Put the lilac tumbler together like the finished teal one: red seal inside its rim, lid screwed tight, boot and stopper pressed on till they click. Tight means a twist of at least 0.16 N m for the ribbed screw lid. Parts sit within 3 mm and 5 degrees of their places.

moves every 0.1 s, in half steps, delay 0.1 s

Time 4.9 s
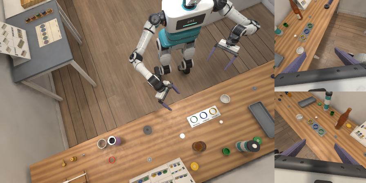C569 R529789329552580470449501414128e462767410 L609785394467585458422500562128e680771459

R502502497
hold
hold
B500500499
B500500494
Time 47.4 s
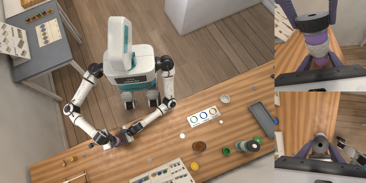C569 R410805266500600500485500599071e354752313 L407836264421550464459500591063e521802333

R499496497498552499500
R499496497498538499500
hold
hold
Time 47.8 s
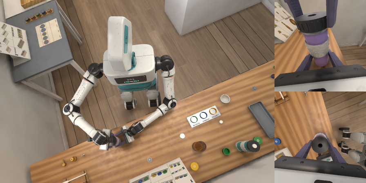C569 R410805266500600500518500598072e354752313 L407836264421550465459499591063e521802332

hold
R500498500500504500519
hold
hold
hold
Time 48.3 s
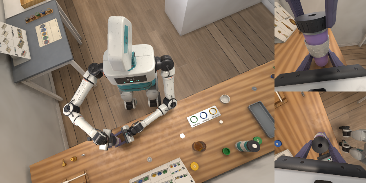C569 R410805266500600500519500598071e354752313 L407836264421550465460499592063e521802332

hold
R500502500500500500500
R500494500
R500472500
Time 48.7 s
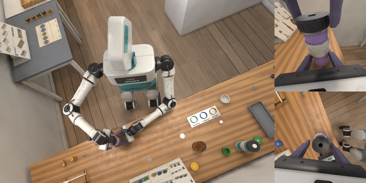C569 R410804265500600500520500598090e354752313 L407836264421550464458500591063e521802333

R500448500499498502500e503462495 L500492500
R498430499498494503500e502436497 L500472500e502498497
R490432501497488505500e499430502 L513450498500498500500e515494495
R474456501496478511500e489440510 L548444494499488502500
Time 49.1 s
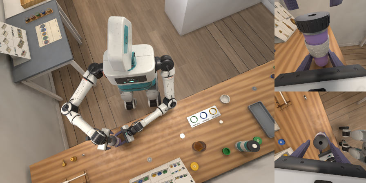C569 R410794265499600499518501598090e354744313 L407835264421550464458500591063e521802333

R462482498493470515500e486462512 L584456492499480502500
R458494496493466515500e484486511 L604472495500476500500
R457500498493466515500 L610482496500476500500
R456506499492466516500 L612490500499476502500
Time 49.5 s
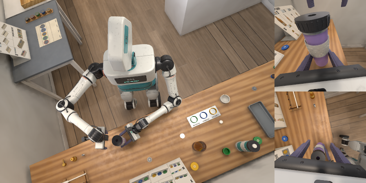C569 R403788265490599493497506600090e351736315 L423826263427550454447500585063e532804338

R457506498492466516500 L613494502499474502500
R458504496492466516500 L614494505500474500500
R457506498492466516500 L614494508500474500500
R457508498493466515500 L615494511500474500500
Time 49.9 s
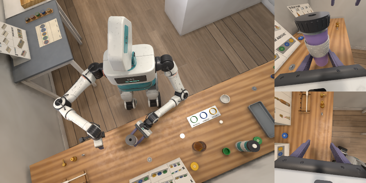C569 R394789265481597484470510595090e346736319 L448824263437550441432500573063e546807350

R458508496493468515500 L614496512500474500500e558492563
R460510497492468516500 L613496514500474500500
R460510497492466516500 L614496517500474500500
R460508497492466516500 L613496521500474500500
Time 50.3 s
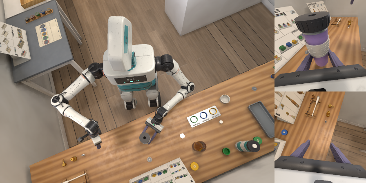C569 R384791264475593473446509584090e340737325 L473823265449550430419499558063e559805364

R460508497492466514500 L614496524500474500500
R460510497492466514500 L614498524498474499500
R460510497492468516500 L612496527498474499500e527476579
R462506498492470516500 L611496529500474500500e503492588
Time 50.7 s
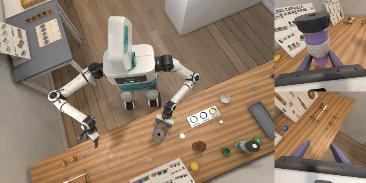C569 R374794263473588460423506564090e331740335 L501823271466550420408499539063e570799385

R466502498495472513500 L613496530501474498500e478506594
R473500498495478509500 L612498535501474498500e464512595
R482500499497486505500 L613498537500472500500e461508588
L613498537498472499500e461504581
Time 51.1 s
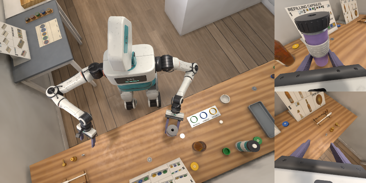C569 R368794263474584452413501549090e327741342 L521822277479550416403499524063e567799400

R500500500499500502500 L612496539499472497500
L611498544501472498500
R500500500 L610496545500472500500
L609496547500472500500
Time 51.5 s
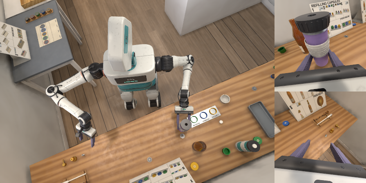C569 R368794263474583451412500547090e326741343 L549821286499550414400499501063e561796420

L607496550500474500500e461492549
L608496553499474497500e459496545
L607496555499472497500e455504536
L604496556500472500500e458506526
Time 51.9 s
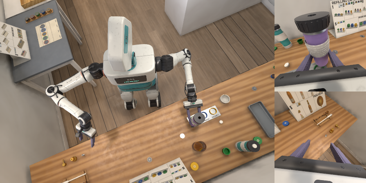C569 R367794263474583451412500547090e326741343 L569820296513550415401499484063e556794428

L605496558500472500500e469496524
L604496560500472500500e473498519
L601498561500472500500e466512510
L600498562501472498500
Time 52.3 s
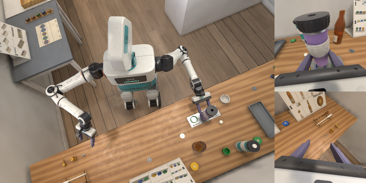C569 R367794263474583451412500547090e326741343 L592819308530550419406499465063e549793434

L597496563499472497500
L597496568499474497500
L596498569500474500500
L593500570500472500500e498498503
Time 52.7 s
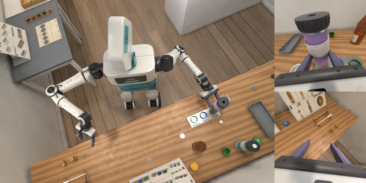C569 R367794263474583451412500547090e326741343 L616819323548550428417500445063e545794435

L591504571501472498500
L583508571501474498500
L569516560500478500500
L543526537500484500500
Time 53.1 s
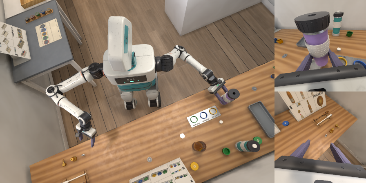C569 R367794263474583451412500547090e326741343 L634820337559551438428500431063e545794435

L520526517
L506514506
hold
L497498501500498500500
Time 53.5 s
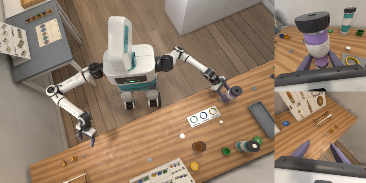C569 R367794263474583451412500547090e326741343 L640825342564551442433500426063e544796434

hold
hold
L498508499499502497500
L498518499
